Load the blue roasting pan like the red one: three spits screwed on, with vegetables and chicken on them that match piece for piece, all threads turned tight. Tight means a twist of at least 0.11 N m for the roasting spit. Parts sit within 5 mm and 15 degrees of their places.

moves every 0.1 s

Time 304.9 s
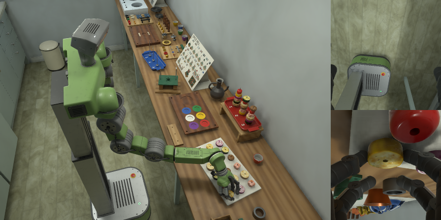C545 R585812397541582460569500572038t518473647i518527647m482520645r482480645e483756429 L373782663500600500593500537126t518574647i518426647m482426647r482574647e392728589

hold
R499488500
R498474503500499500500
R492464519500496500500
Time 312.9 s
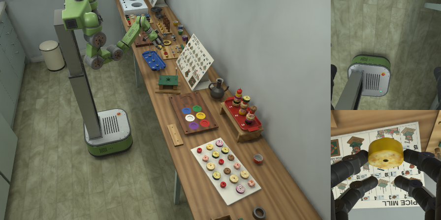C545 R489760691557582507487500599038t519474647i518527647m482518645r482481645e405745639 L321782847500600500593500536126t518574647i518426647m482426647r482574647e339728772

R474514552501479500500
R475514551501480500500
R476513549500483500500
R478512545500488501500
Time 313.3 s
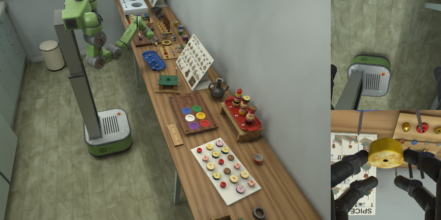C545 R478766714553582522462501592038t519474647i518527647m482518645r482481645e402748644 L321782847500600500593500536126t518574647i518426647m482426647r482574647e339728772

R482510534501494501500
R488507522501498500500
R494503510
hold
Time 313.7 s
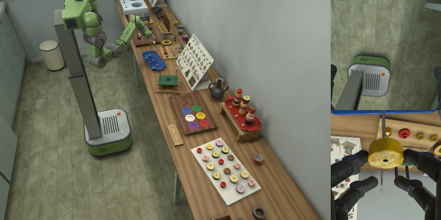C545 R474769723552582524459500591038t519474647i518527647m482518645r482481645e402747648 L321782847500600500593500536126t518574647i518426647m482426647r482574647e339728772

hold
R500499498
hold
hold
R499505498
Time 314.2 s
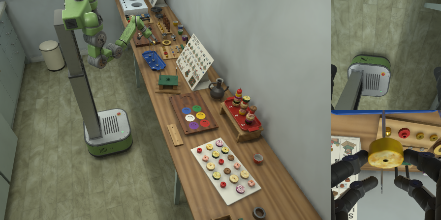C545 R474769723552582524459500591038t519474647i518527647m482518645r482481645e402747648 L321782847500600500593500536126t518574647i518426647m482426647r482574647e339728772

R498510497
R499513497
R499515498
R499524498
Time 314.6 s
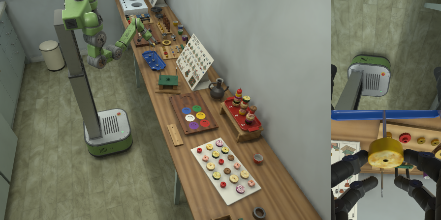C545 R474775722552582524459500591038t519474647i518527647m482518645r482481645e401750647 L321782847500600500593500536126t518574647i518426647m482426647r482574647e339728772

R499534499
R499543499
R499548499e495512493
R499549498
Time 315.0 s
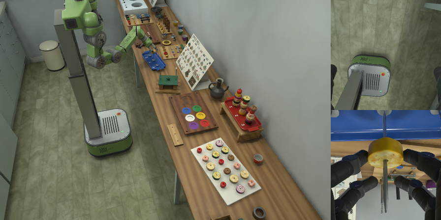C545 R474792722552582524459500591038t519474647i518527647m482518645r482481645e399756644 L321782847500600500593500536126t518574647i518426647m482426647r482574647e339728772

R499546498
R499535498
R499523499t500505498i500494499
R499511499t500502500i500498500
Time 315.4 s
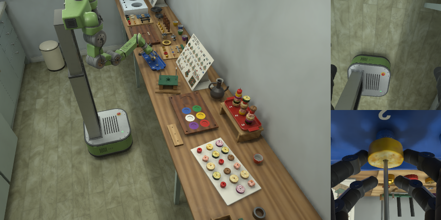C545 R474808722552582524459500591038t519474647i518527647m482518645r482481645e399760643 L321782847500600500593500536126t518574647i518426647m482426647r482574647e339728772

Rt500499500i500501500m500501500r500499500
Rt500499500i500501500m500502500r500498500
Rt500498500i500502500m500503500r500497500
Rt500498500i500502500m500503500r500497500
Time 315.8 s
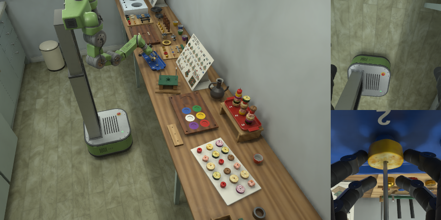C545 R474809722552582524459500591042t518471647i518529647m482521645r482479645e399760643 L321782847500600500593500536126t518574647i518426647m482426647r482574647e339728772

Rt500495500i500505500m500508501r500492501
Ri500505500m500510501r500490501
Ri500502500m500509501r500491501
Rm500506501r500494501
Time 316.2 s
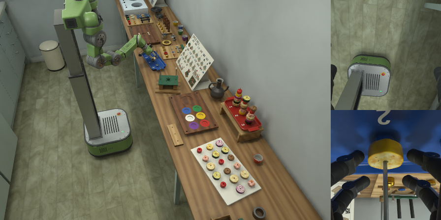C545 R474809722552582524459500591051t518467647i518533647m482530646r482470646e399760643 L321782847500600500593500536126t518574647i518426647m482426647r482574647e339728772

hold
Rm500502500
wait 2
R490494494
R478488488t500498500i500502500m500503501r500497500
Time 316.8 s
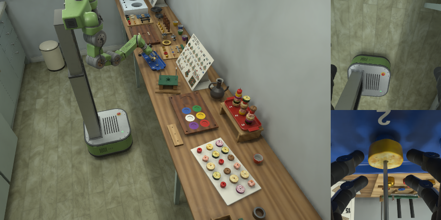C545 R473808721552582524459500591050t518467647i518533647m482533646r482468647e398760642 L321782847500600500593500536126t518574647i518426647m482426647r482574647e339728772

R467482478i500503500m500503501
R465476469m500502500
R486472459
R510471451500501500500
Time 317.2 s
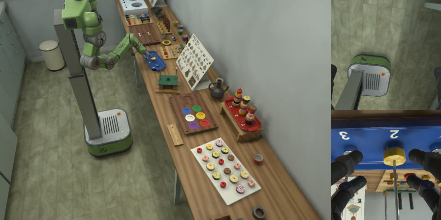C545 R461798709552582524458499591055t518465647i518535647m482535647r482465647e389760629 L320782847500600500593500537126t518574647i518426647m482426647r482574647e339728772

R525470449500505500500
R530468450499508500500
R531465453499511500500
R532464454500513500500
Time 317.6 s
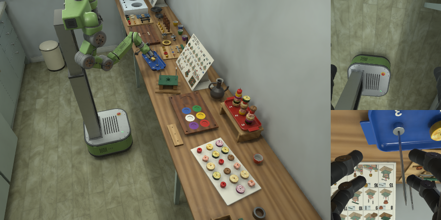C545 R473785688554582519468499595055t518465647i518535647m482535647r482465647e387756623 L321782847500600500593500536126t518574647i518426647m482426647r482574647e339728772

R532463454500514500500
R532463453499515500500
R532463453499515500500
R532464454499514500500
